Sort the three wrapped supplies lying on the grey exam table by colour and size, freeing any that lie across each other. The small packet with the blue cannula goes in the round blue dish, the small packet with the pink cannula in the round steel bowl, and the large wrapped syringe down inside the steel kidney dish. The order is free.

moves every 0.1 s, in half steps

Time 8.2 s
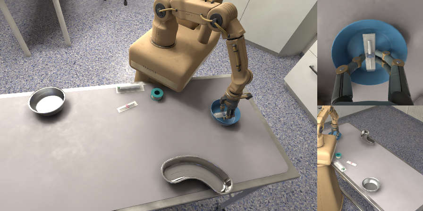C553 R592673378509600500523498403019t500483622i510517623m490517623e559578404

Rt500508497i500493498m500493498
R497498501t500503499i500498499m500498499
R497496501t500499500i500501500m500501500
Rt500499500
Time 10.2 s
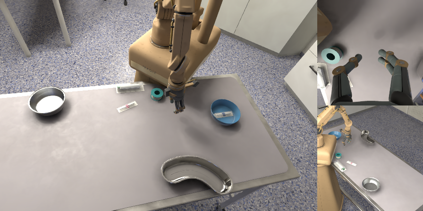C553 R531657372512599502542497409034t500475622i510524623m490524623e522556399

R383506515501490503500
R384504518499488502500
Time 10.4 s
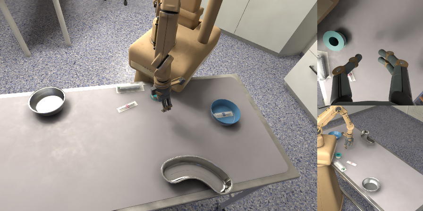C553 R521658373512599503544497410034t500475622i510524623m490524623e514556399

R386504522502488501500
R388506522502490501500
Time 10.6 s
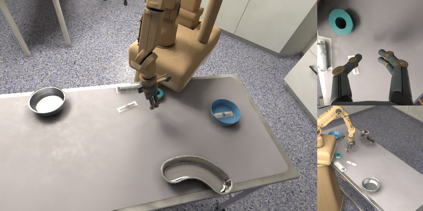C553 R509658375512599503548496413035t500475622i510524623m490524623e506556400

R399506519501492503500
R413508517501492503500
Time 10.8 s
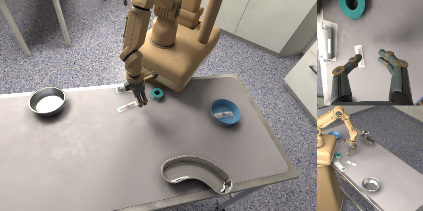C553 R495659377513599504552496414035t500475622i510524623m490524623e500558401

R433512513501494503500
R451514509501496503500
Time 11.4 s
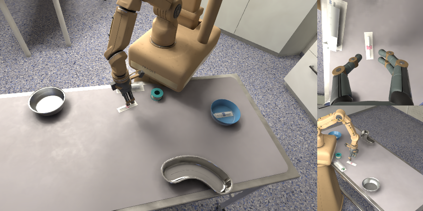C553 R485661379512599505555497416035t500475622i510524623m490524623e494561402

R497502501
R497520501
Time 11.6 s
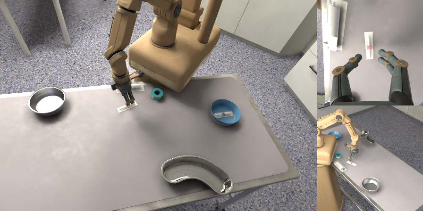C553 R485661379512599505555498416035t500475622i510524623m490524623e494561402

R497540501
R496548503
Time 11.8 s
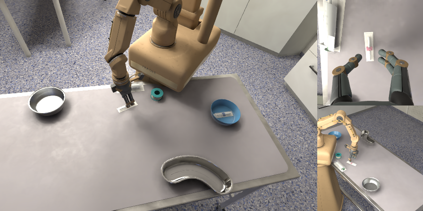C553 R485666379512599505555498416035t500475622i510524623m490524623e493564400

R498546504
R497536501499500502500
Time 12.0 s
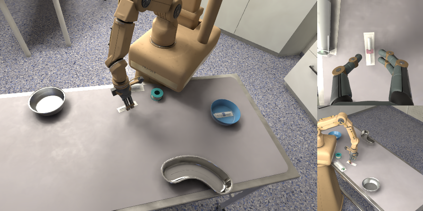C553 R484671380512599505555498416035t500475622i510524623m490524623e491568399

R498524499
R500512500
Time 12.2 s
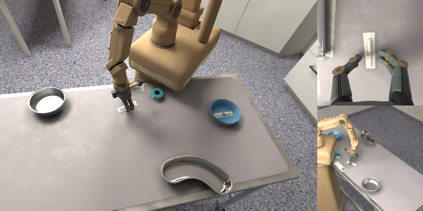C553 R484674380511599505555498416035t500475622i510524623m490524623e491570397

hold
hold
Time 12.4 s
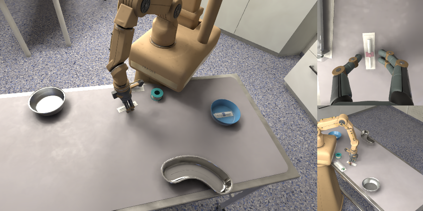C553 R485674380511599504555498416034t500475622i510524623m490524623e491570397

R497502501t500505500i500495500m500496500
hold
Ri500495500
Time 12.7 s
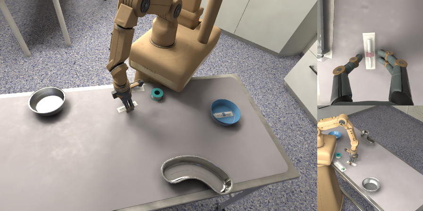C553 R484674380511599504555498416030t500477622i510521623m490522623e491570397

Rt500505500i500495500m500496500
Rt500505500i500495500m500496500
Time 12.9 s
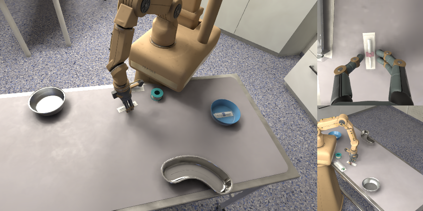C553 R484674380511599504555498416026t500479622i510519623m490521623e491570397

Ri500495500m500496500
Rt500505500i500495500m500496500
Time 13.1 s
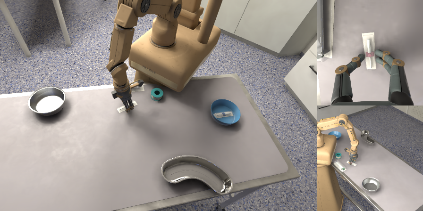C553 R484674380511599505555498416022t500481622i510517623m490519623e491570397

Rt500499500i500500499m500496501
Rt500501499i500499499m500501500
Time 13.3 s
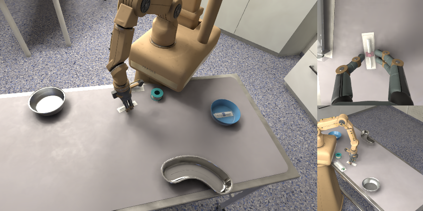C553 R484674380511599505555498416021t500481623i510517624m490518623e491570397

Rt500505498i500495498m500498499
Rt500510497i500492498m500495498
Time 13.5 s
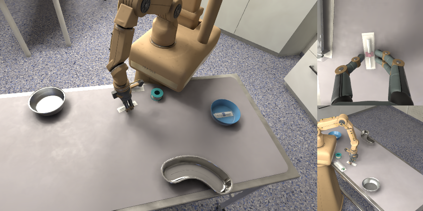C553 R484674380511599504555498416022t500481622i510517623m490517623e491570397

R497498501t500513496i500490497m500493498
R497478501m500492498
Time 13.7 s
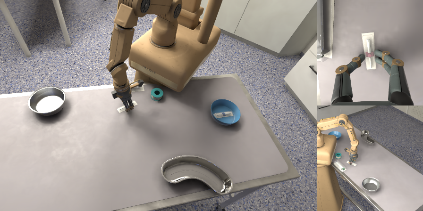C553 R484674380511599504555498416020t500482622i510516623m490517622e491570397

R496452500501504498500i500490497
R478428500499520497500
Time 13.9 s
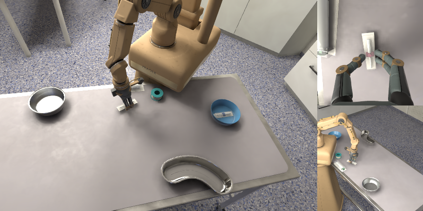C553 R484669379511599505554498416019t500483622i510516623m490517623e492566399

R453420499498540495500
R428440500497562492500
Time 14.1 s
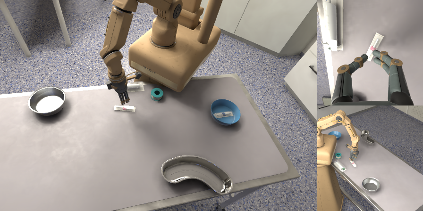C553 R480660379513599502541496409006t500491619i510510621m490512621e491561404

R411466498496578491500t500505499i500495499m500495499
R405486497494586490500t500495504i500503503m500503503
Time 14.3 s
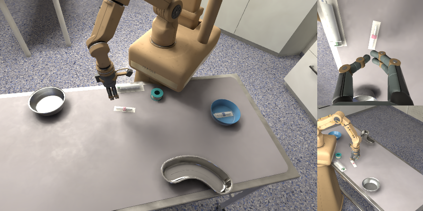C553 R471656379517599496513494401000t500494618i510507620m490510621e486561408

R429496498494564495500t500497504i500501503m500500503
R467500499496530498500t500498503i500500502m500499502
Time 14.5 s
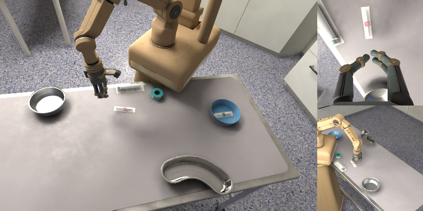C553 R464655379518598490491492401002t500492620i510508622m490511622e482563410

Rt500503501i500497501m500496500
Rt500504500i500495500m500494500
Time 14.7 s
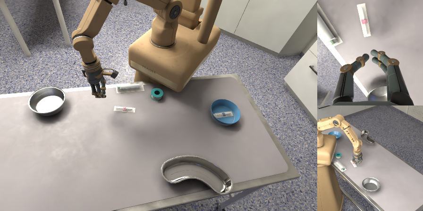C553 R461655378517598488484491402002t500491622i510507623m490509623e481564410

R502500501t500497500i500504500m500501500
R521506497502496501500t500490500i500510500m500508500
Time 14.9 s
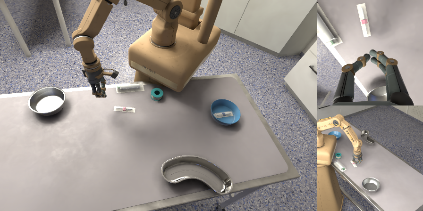C553 R462655378517598488484491402000t500493622i510506623m490507623e482563410

R547514495505490503500t500484500i500516500m500515500
R566520493508486506500t500485500i500516500m500515500
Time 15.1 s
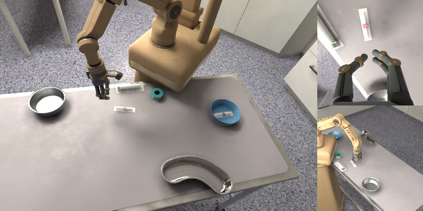C553 R467657378516598490487492401014t500485622i510513623m490513623e484562409

R573520492508484506500i500511500
R564518494506486505500
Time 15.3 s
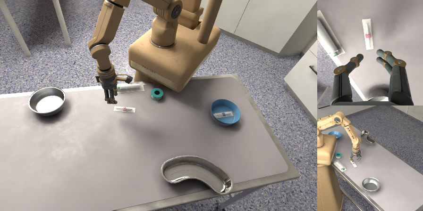C553 R475659377514599494493495400030t500477622i510522623m490522623e488561406

R547514495504490504500
R526508497
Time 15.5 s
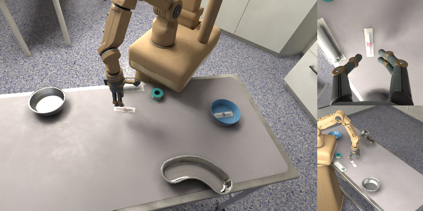C553 R481661376512599497497497400034t500475622i510524623m490524623e491561403

hold
R499500502501500498500
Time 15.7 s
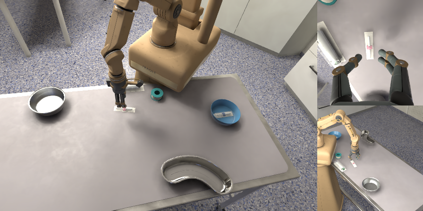C553 R482661376511599497498497400035t500475622i510524623m490524623e492561403

hold
hold
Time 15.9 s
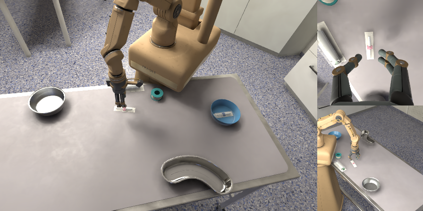C553 R482661376512599498498498400035t500475622i510524623m490524623e492561403

R497522501
R497542501
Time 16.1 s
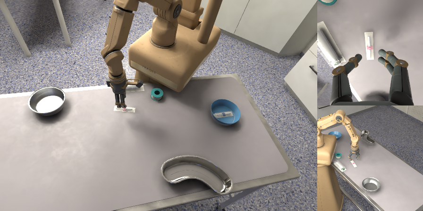C553 R482663376512599498498498400035t500475622i510524623m490524623e491562402

R497548501
R498544499
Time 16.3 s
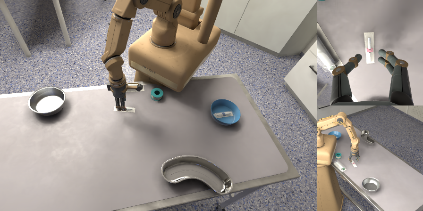C553 R482668376512599498498498400035t500475622i510524623m490524623e490566400

R497536501
R497524501
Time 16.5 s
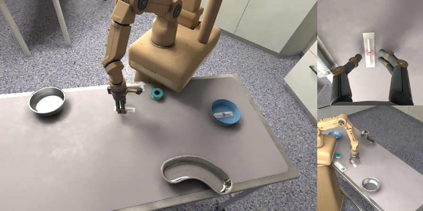C553 R482673376512599498498498400035t500475622i510524623m490524623e489570399

R499512502
hold
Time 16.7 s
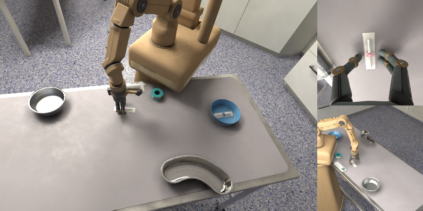C553 R482674376512599498498498400035t500475622i510524623m490524623e489571398

hold
R498502499t500505500i500495500m500495500
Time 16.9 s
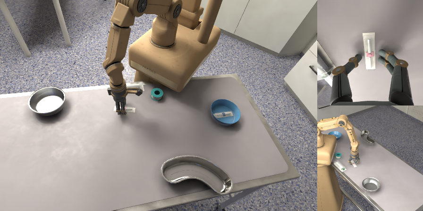C553 R482674377512599497498498400035t500475622i510524623m490524623e489570398

R498504499
Ri500495500
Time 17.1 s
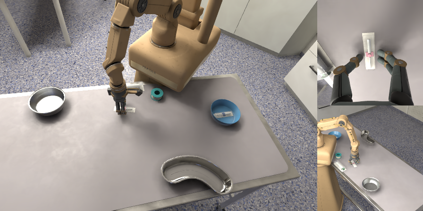C553 R482674376512599497498498400029t500478622i510521623m490522623e489571398

Rt500505500i500495500m500495500
Rt500505500i500495500
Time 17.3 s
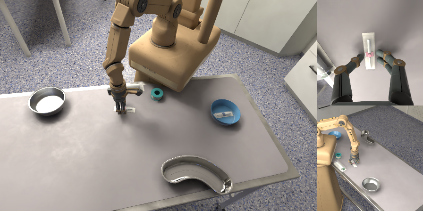C553 R482674376512599497498498400025t500480622i510518623m490521623e489571398

Ri500495500m500496500
Rt500505500i500495500m500496500
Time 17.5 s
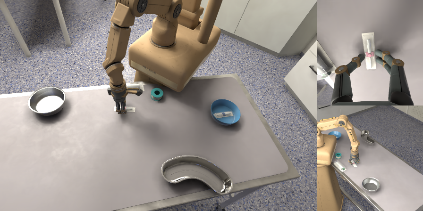C553 R482674376512599498498498400022t500481622i510517624m490519623e489571398

Rt500499500i500500499m500496500
Rt500499500i500500499m500496500
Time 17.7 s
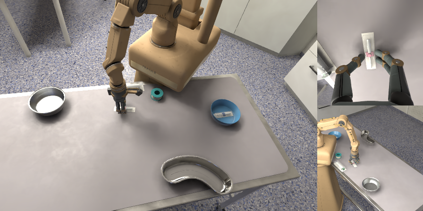C553 R482674376512599498498498400022t500481622i510517624m490518623e489571398

Rt500503499i500496499m500499500
Rt500508498i500492498m500497499
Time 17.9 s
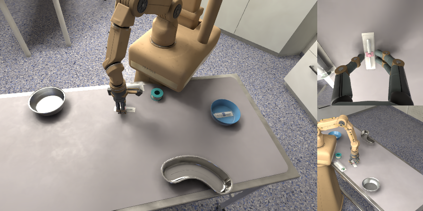C553 R482674376512599498498498400022t500481622i510516623m490517623e489571398

R497500501t500513496i500490497m500494498
R497482501t500513496m500492498
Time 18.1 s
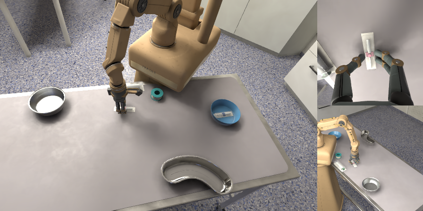C553 R482673376512599498498498400019t500482622i510516623m490517623e489571398

R496456500i500490497
R481432502498512499500
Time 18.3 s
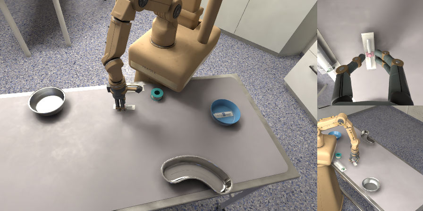C553 R481667376512599497497497400019t500483622i510516623m490517623e490567400

R462422501497528496500
R432438502494552495500
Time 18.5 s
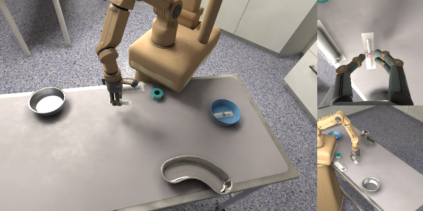C553 R478661376512599495488496401019t500483622i510516623m490517623e490562404

R405462502490570493500
R392482502487580494500
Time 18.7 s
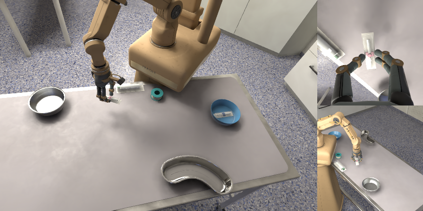C553 R465656376513598486456493411019t500483622i510516623m490517623e485561408

R390494501488582496500
R392498502487584498500
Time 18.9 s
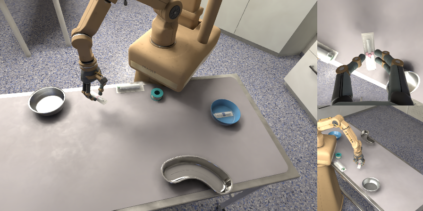C553 R453655376509597478431490429019t500483622i510516623m490517623e481564411

R392500502487584503500
R392500502487584504500
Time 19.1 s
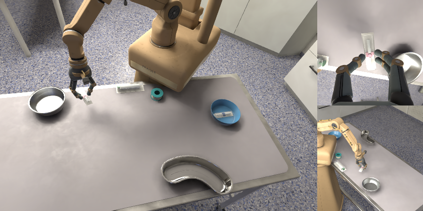C553 R444655376503596474416488447019t500483622i510516623m490517623e477567414

R393500500487584507500
R393500500489584508500
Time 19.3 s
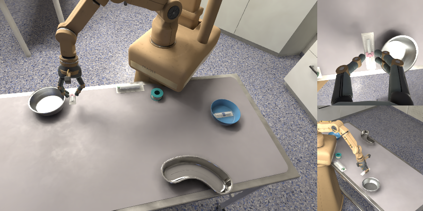C553 R430655376490595470403484484019t500483622i510516623m490517623e474570415

R395500499489582508500
R407502498490574511500
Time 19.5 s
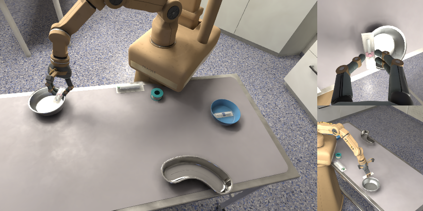C553 R419655376479593471403482514019t500483622i510516623m490517623e472575415

R419504497492564512500
R436508497496550509500
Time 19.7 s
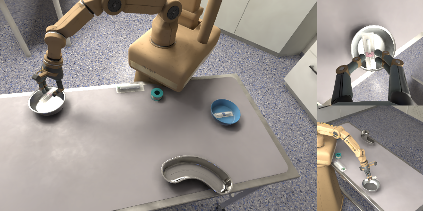C553 R412656376472592474407480531019t500483622i510516623m490517623e470580414

R454510497496536507500
R474508498499520506500
